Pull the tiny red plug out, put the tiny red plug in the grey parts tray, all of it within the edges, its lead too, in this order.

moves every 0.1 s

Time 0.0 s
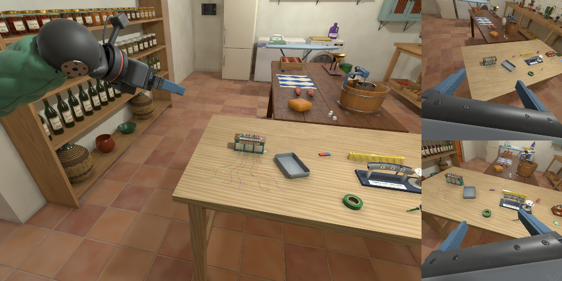C532 R633596339503544590594467512110e624679225 L471546386554549569576506436110e330571325

R501499499 L501498498
L503501502503501498500
L506505508507502494500
R500499498 L509509513510503491500
L511510516513503489500
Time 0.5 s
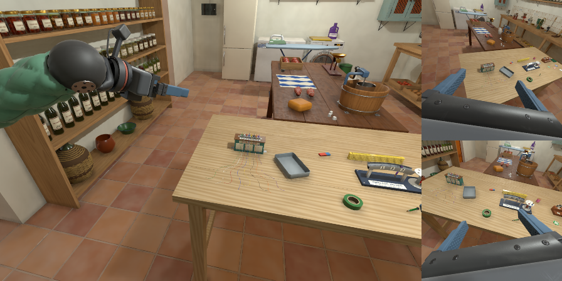C532 R633596339503544590594467513110e624679225 L474549390560536571575506434110e327570321

L512512519514504488500
L513513520514505487493
R501499499 L514514520513506487500
L515515521513507487492
L516517524513508487500
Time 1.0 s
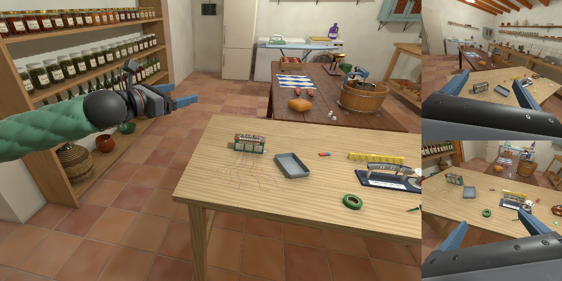C532 R633596339503544590594467513110e624679225 L481557402572503569569506428095e327578318

L517519527511509487491
L519522531509510488500
L521523534507511490490
R501499498 L521522532504511493500
L519519528502510497500
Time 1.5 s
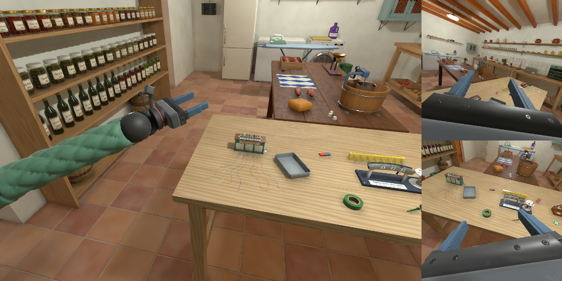C532 R633596339503544590594467513110e624679225 L491569419583482553555504416076e339606326

L516515525500509500500
L514513522499508501491
L512511519498507503500
R500499499 L511511517498507504500
L510510516498506504500
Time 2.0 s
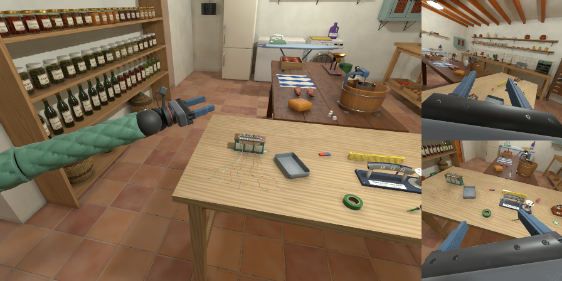C532 R633596339503544590594467512110e624679225 L498577431590486541542504409067e344595337

L510510516498506504491
L511510517498506505500e513476522
L512510517498506506500e516477523
L512511517497507507500e518480523
L512511518497507508493e520483523
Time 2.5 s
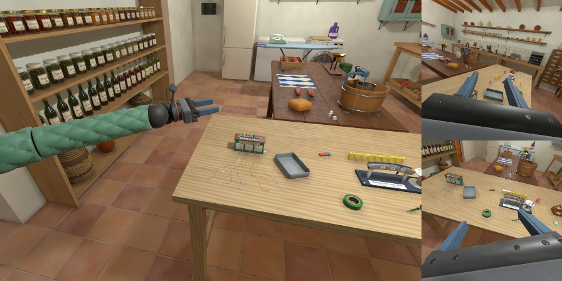C532 R633596339503544590594467512110e624679224 L504583441595497530530503405051e349583347

L516515522497509510500e526480528
L519517528496510513492e534475534
L522519531496511516500
L522520530497511516493
L521519530498510516500
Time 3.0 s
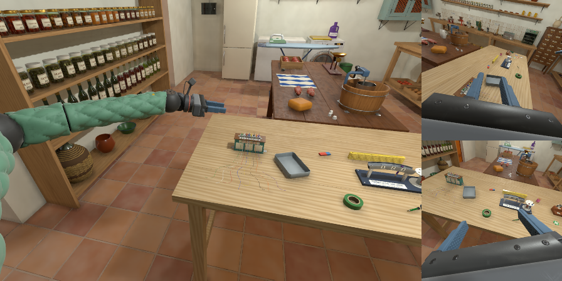C532 R633596339503544590594467513110e624679224 L514594456597521511511502401036e365570362

L521520530498510517491
L522521530499510517500
L524524530500510516495e567487534
L526528531500510515500
L528531531500510514500
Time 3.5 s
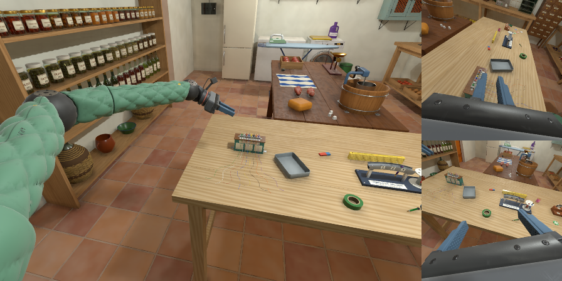C532 R632596338504544590594467512110e623679224 L525608474587548492491501400022e394562378

L528534527501509512500
L527533522501508508500
L523531515501506505500
L521530509501504502500
L516525503501502501500
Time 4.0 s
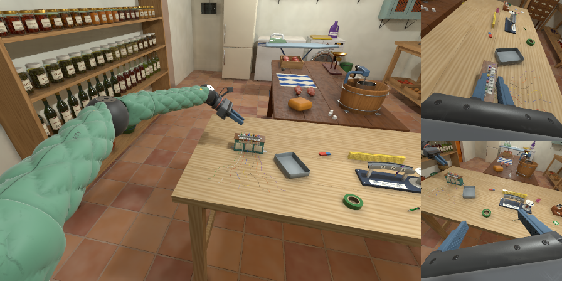C532 R632596338503544590594468512110e623679223 L537625483580557482479500402022e425569386

L512520500
L508513498
L506510497
L503505498
hold
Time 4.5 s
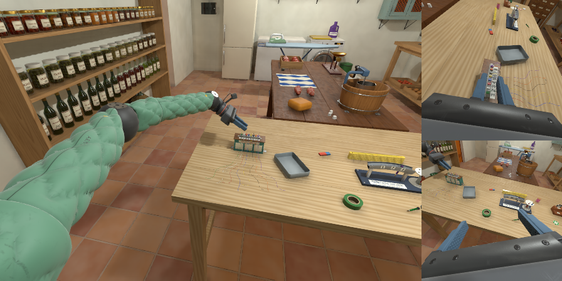C532 R632596338503544590594468512110e623679223 L541631483580558482478500402022e431574386

L499498499
hold
hold
hold
L499497498
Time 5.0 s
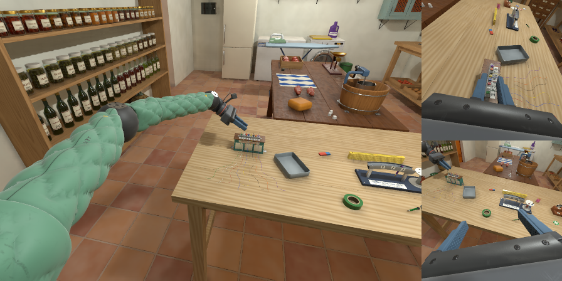C532 R632596338503544590594468513110e623679224 L541631483580558483479500402022e431574386

L498497497
hold
hold
hold
hold
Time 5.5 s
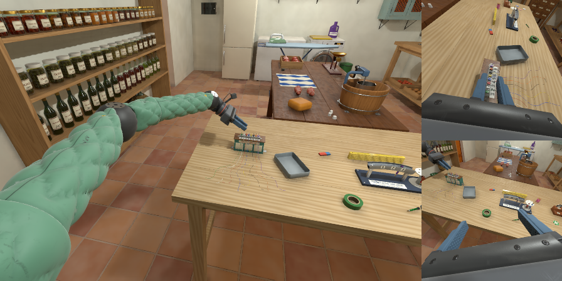C532 R632596338503544590594468513110e623679224 L541631483580558483479500402022e430573386

hold
hold
hold
hold
L501501499500500500494
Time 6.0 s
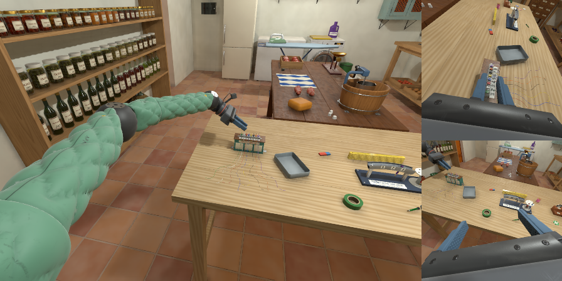C532 R632596338503544590594468513110e623679224 L541631483580558483479500402022e430573386

L503505499e521509500
L504508498e521510500
L503509498500500499500e522510501
L502509498e521512500
L502508498500500500500
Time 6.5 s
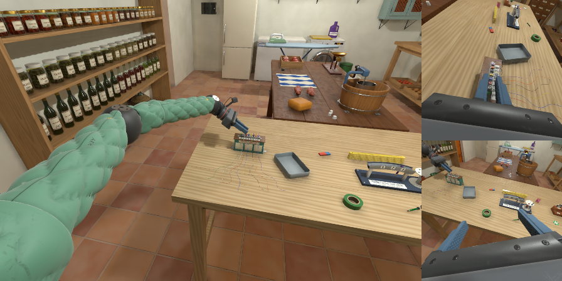C532 R632596338503544590594468513110e623679224 L543636483580557482478500402016e433575386

L502507498
L502506498
L500504498
hold
L499499499
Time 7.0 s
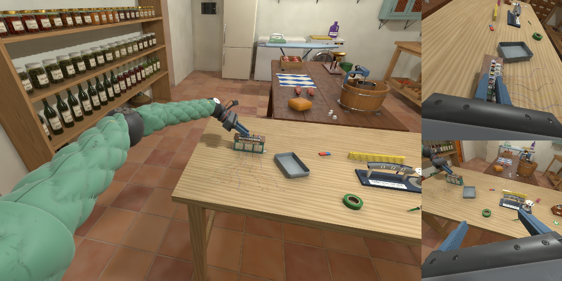C532 R632596338503544590594468512110e623679224 L544639483580557482478500402016e435577386

hold
hold
L499498498
hold
hold
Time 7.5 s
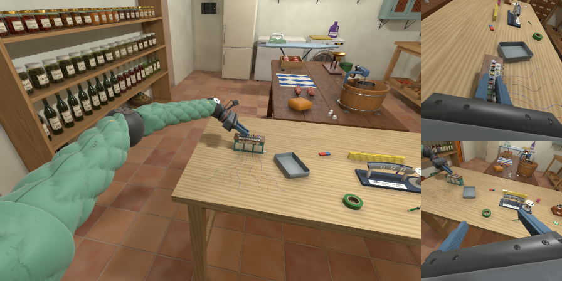C532 R632596338503544590594468513110e623679224 L544639483580557482478500402016e435577386

L499498499500500500496
hold
hold
L499498498500500500497
L499498498500500500497
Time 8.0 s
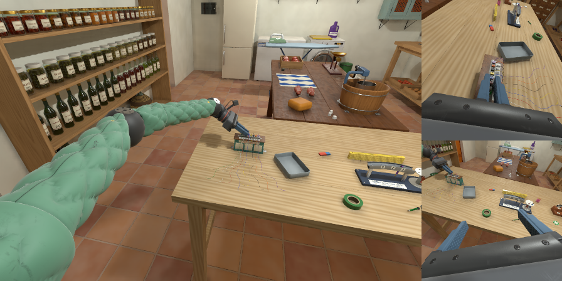C532 R632596338503544590594468512110e623679224 L544639483580557482478500402008e435577386

L499498498500500500497
hold
hold
L499498499500500500497
L499497499
